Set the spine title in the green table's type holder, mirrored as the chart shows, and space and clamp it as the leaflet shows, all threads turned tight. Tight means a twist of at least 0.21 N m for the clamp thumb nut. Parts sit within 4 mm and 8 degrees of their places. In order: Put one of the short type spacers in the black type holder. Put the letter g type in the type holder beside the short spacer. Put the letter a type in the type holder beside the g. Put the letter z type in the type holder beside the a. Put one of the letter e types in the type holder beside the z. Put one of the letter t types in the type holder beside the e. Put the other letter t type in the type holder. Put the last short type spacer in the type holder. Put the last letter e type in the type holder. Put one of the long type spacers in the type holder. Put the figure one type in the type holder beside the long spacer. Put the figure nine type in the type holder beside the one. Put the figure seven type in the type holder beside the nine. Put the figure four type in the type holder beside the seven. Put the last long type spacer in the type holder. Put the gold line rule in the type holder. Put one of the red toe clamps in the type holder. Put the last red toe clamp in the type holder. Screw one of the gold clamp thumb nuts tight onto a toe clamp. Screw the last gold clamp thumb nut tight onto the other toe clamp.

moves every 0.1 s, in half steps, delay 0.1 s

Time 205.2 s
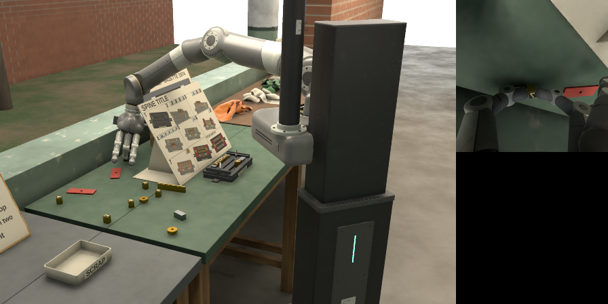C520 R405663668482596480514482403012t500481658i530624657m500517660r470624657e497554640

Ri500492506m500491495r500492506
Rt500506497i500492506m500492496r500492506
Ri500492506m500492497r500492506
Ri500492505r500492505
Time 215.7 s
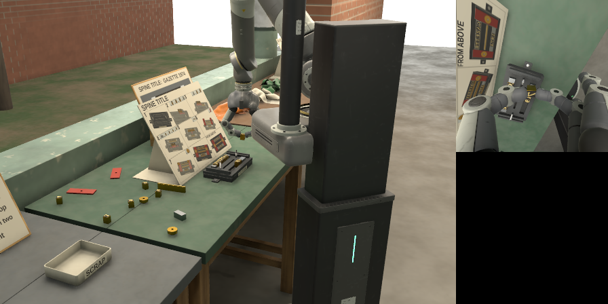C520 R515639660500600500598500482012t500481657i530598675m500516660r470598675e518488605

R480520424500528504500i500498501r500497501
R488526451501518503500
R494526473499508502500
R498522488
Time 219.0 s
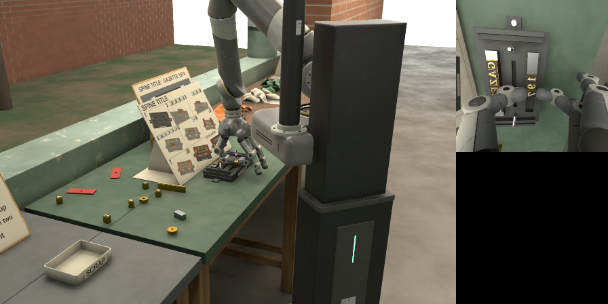C520 R510658641507600497591493460014t500480657i530595677m500517661r470594676e503499602

hold
hold
hold
R498494504
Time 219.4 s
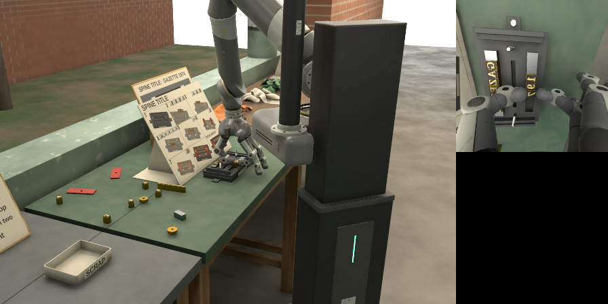C520 R510658641507600497591493460016t500479657i530595677m500518660r470594676e503499602

R499478502t500497501
R498464495498494499500
R487458468498472499500t500500501i500511494m500501499r500511494
R473458441498446499500t500501500i500517491m500501500r500517491
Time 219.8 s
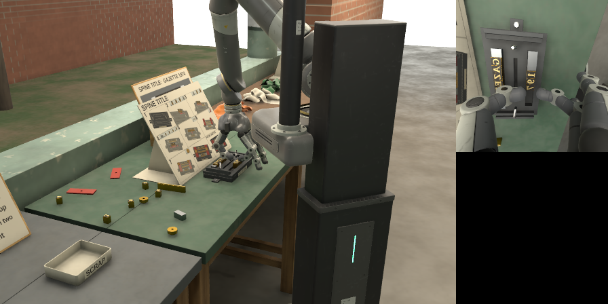C520 R510652640507600497593493464018t500477658i530595676m500518660r470595676e504496598

R464464411496420500500i500519489r500517490
R458472395494404499500t500501500i500516489m500501500r500515490
R456476390494398498500i500511491r500513491
R456476390494398498500i500509493r500510493
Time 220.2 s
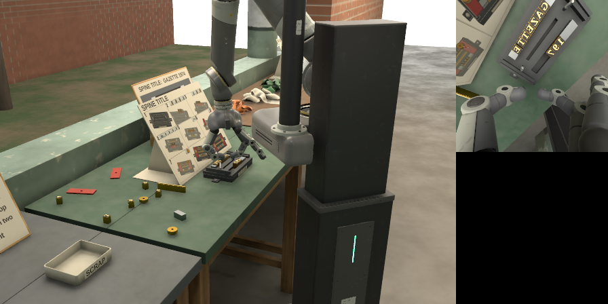C520 R501645620508600499596492528018t500478658i530617663m500519660r470616664e512487584

R456474390494398498500r500506495
R456474390495398496500i500503497
R454476389498398495500r500502498
R451476392498400495500i500501499r500503497
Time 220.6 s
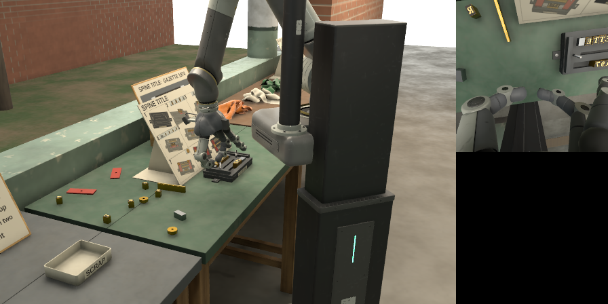C520 R492639595510599504546492588018t500478658i530624658m500519660r470622659e519481570

R444474397498400495500
R436474405498400495500
R420474418498400495500
R405474433501400494500
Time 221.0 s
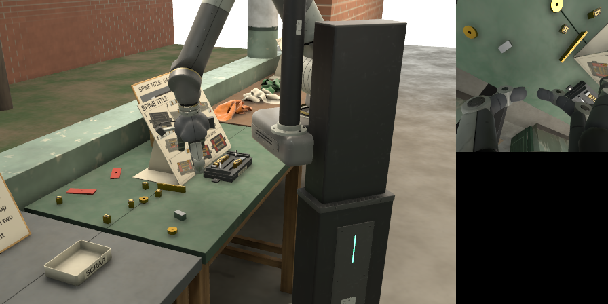C520 R478633573508599511469492595018t500478658i530625657m500519660r470622659e524480560

R393484454502400494500r500504496
R387498473503400497500
R383512493503400499500
R381522508503398499500
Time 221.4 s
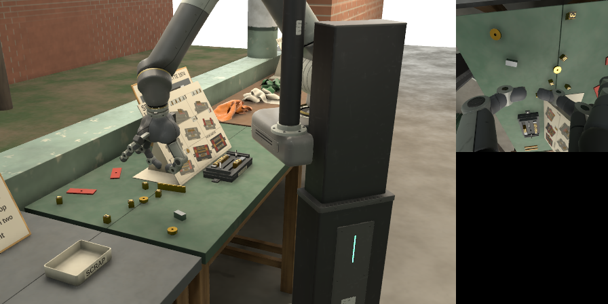C520 R454631564500598517411492544018t500478658i530625657m500519660r470622659e517485558

R384530522504400502500
R386536527503402503500
R388536528503404503500
R390536529503406503500
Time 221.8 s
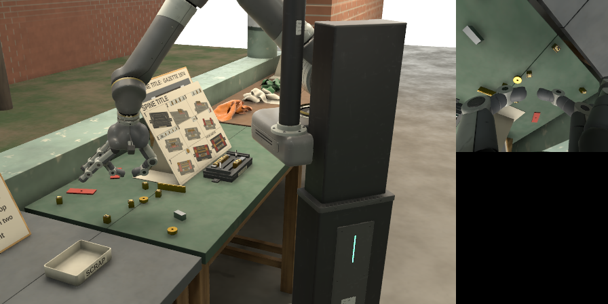C520 R428638567488598516405493468018t500478658i530625657m500519660r470622659e503494565

R397534527502410505500
R406532527501418507500
R411528525499424506500
R418526523499430506500
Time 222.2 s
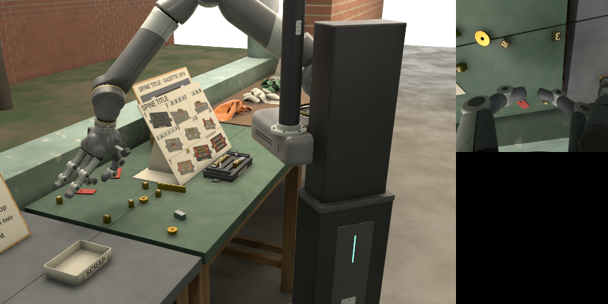C520 R405645572479597506446493416018t500478658i530625657m500519660r470622659e491507581

R422526525499434506500
R423526521498436504500
R426526520498438504500
R429526517498442506500
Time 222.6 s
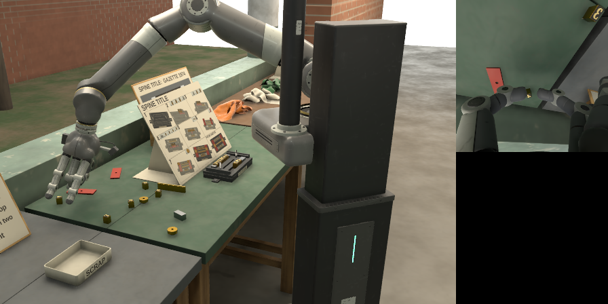C520 R387650576477597494496493400018t500478658i530625657m500519660r470622659e483524597

R444522513498456506500
R460518507498472504500
R473514502500484504500
R485512500501492503500
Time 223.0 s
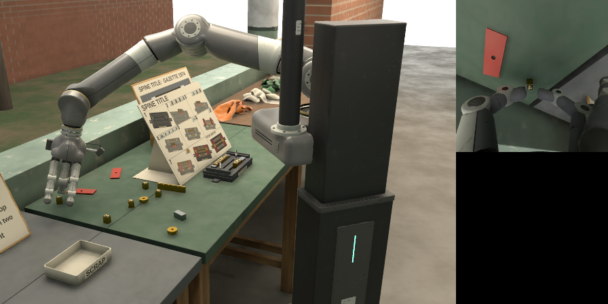C520 R376655579478597486525492404018t500478658i530625657m500519660r470622659e478542604

R494506499
R498502499
hold
hold
hold
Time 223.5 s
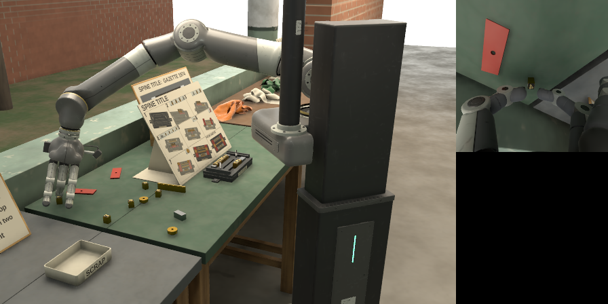C520 R374656578477596486528492404018t500478658i530625657m500519660r470622659e477546603

R500512500500502500500t500501500
R499524497500504500500t500501500r500503498
R495528496500504500500t500502499i500499501m500497499r500502498
R493524497t500503500i500501500m500497500r500502498
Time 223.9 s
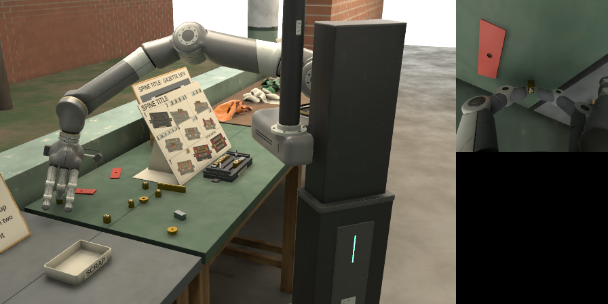C520 R374660578477596486526492404017t500479658i530625657m500519660r470623658e477547602

R496518498t500504500m500495500
Rt500504500
Rt500499500i500499501m500500501
Rt500501499i500499501m500497498r500498501
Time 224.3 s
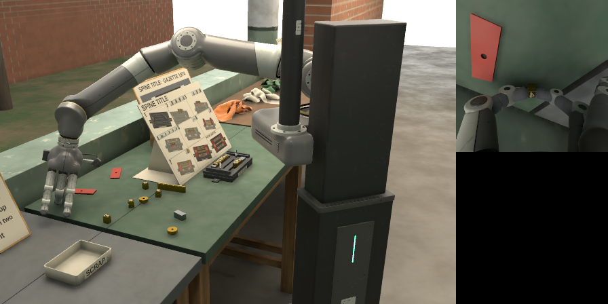C520 R373662578477596486525492404011t500482658i530624657m500516660r470624657e476551601

Rt500503498i500496504m500492496r500493506
Rt500506496i500491507m500490494r500493506
R502498501t500505497i500491507m500491495r500492506
R502484501t500507497i500492506m500491496r500492506
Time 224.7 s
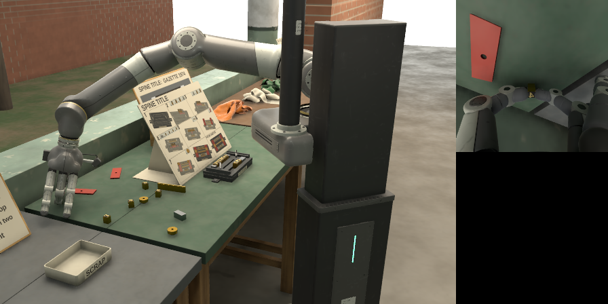C520 R373663578477596486525492404009t500482657i530618663m500514659r470618662e476551601

R500466500t500506498i500492505r500492506
R503446499500502500500i500492505r500492505
R512438497500508500500i500492505r500492505
R538450488500524500500i500492505r500492505
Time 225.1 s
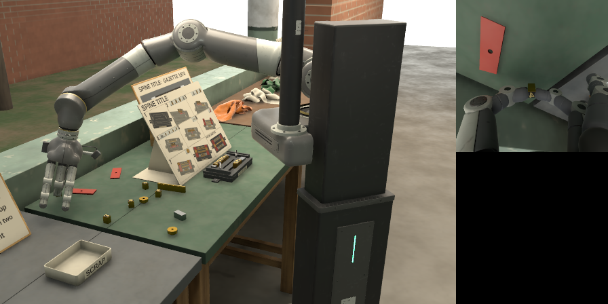C520 R374654578477596487524493403009t500482657i530608669m500514659r470608670e477545602

R563468479500538500500i500492505r500492505
R579482473498548499500i500493504r500493503e529400462
R589494471499556497500e528400420
R590508473501556498500e525418402
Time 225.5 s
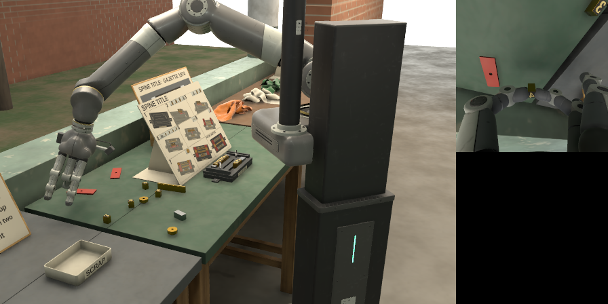C520 R388648573473596494493492401009t500482657i530599675m500514659r470598675e483525598

R575530478501548498500r500497501e513456414
R554550486501536498500e498492434
R529554493501520498500
R511546496
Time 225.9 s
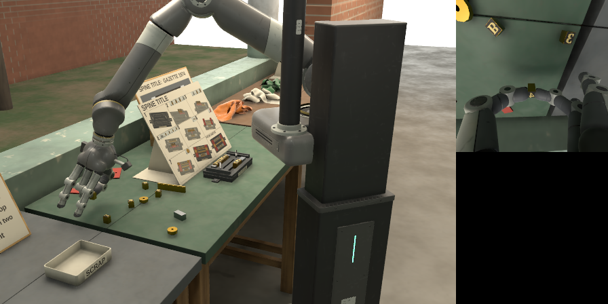C520 R402656569473596503461492408009t500482657i530598675m500514659r470595676e486514580

R503532499
R502520501
hold
hold
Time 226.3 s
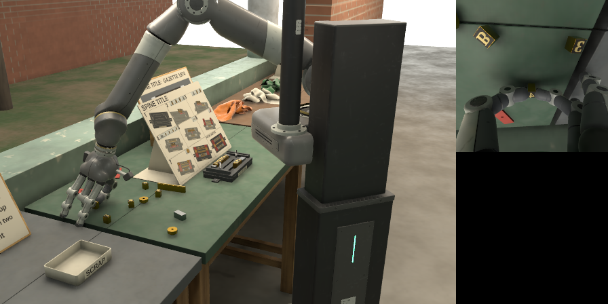C520 R403662569473596503460492409009t500482657i530599675m500514659r470595676e483518577

hold
R501502498
R501502498502500501500t500504498m500494497
Rt500501500i500499500m500498500
R500504500t500499500i500501500m500501500
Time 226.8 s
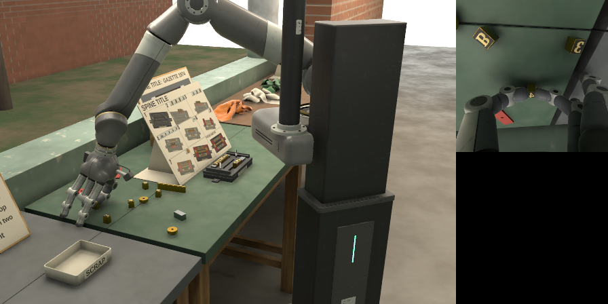C520 R403662569473596503460491409009t500482657i530599675m500514660r470595676e483518578

R500504500t500497500i500501500m500502500
Rm500502499
hold
hold
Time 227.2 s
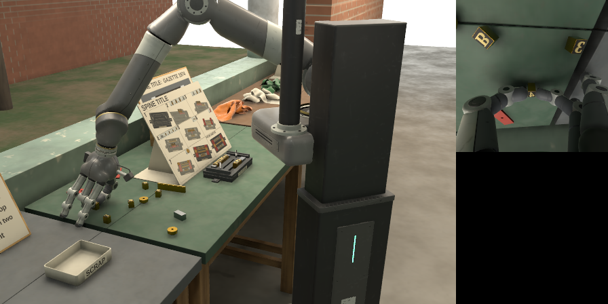C520 R403662569473596502460491409014t500480658i530600674m500517660r470595676e483519578

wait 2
R501500498
R501494498
R501480498i500499500
R500464500503506499500i500498500
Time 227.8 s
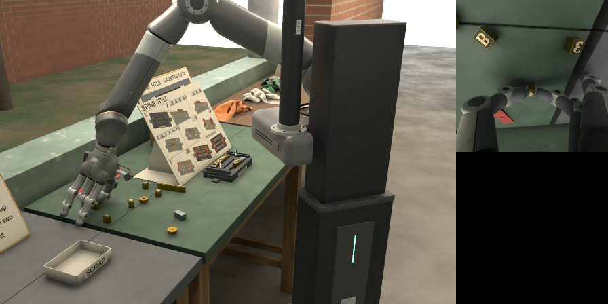C520 R403661569473596503460491409015t500479658i530600675m500517659r470595676e483518578

R501452498500520496500i500511493m500501500r500513493
R499456497496542494500t500499500i500516490m500502500r500520489
R499476497493568491500i500519488
R499494497490588489500i500514490r500514491
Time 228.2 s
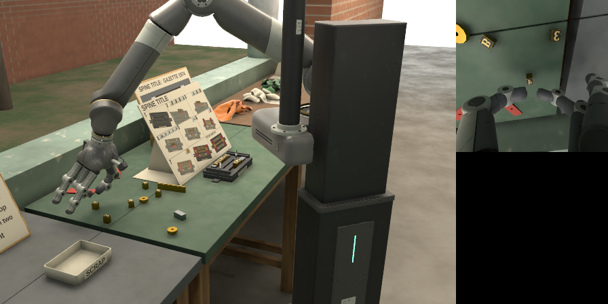C520 R403652569477597507439491421017t500479657i530611668m500519660r470610668e486513575

R497502497487596490500i500510492r500511491
R499504497486596492500t500499500m500501500r500508493
R501504498485594496500i500503497r500504496
R501504498485588500500i500502498
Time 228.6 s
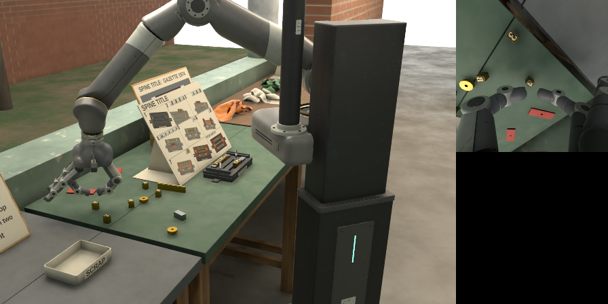C520 R403653568490599508402492484018t500478657i530623658m500520660r470620662e484518567

R501506503487576501500t500499501
R503510503490556502500
R504512506495534502500
R504512506497516501500
